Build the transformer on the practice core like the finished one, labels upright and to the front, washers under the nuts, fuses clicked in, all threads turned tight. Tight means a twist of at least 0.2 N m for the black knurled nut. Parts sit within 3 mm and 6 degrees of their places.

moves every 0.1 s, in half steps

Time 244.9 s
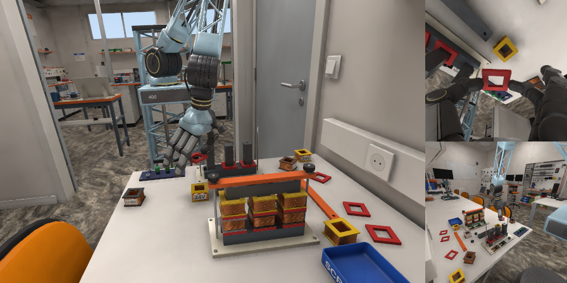C520 R483574421481597515438500421046t500464659i530599674m500533661r470597675e510415477

R554472565500408500500i500496502r500497502
R547476575501410502500
R538480580501418502500
R526490569500436500500
R515500553500458500500
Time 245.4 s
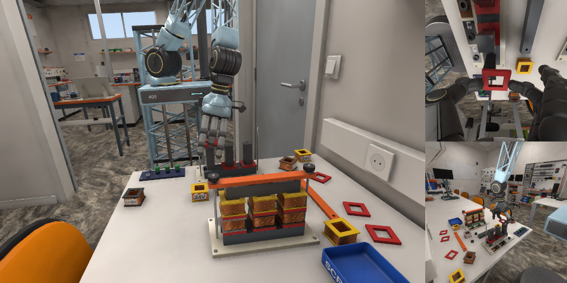C520 R493569439476597498506499400046t500464659i530596676m500533661r470595676e507402498

R504504527503480501500
R501500509503494501500
hold
hold
Ri500505497r500506497
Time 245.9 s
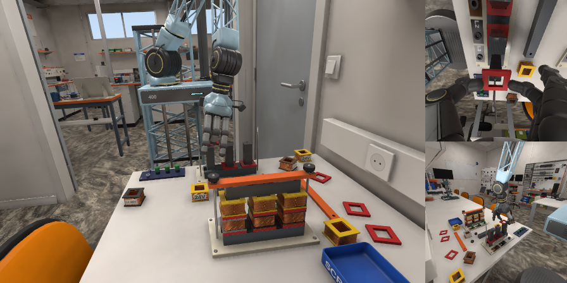C520 R494569442476597498512501401046t500464659i530596676m500533661r470595676e507401500

Ri500506497
hold
Ri500506497r500506497
Ri500506497r500506497
R500500500i500506497r500506497
